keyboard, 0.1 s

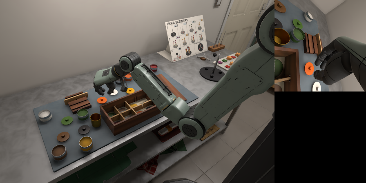R -131 592 705, 2 94 33, -99 -2 11, 12, tips 19 40 148, 31 72 150, 8 72 150, -13 49 80. Base. Camera 704, 3 64 77, 100 -5 0

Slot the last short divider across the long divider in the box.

> a19 w5 e7
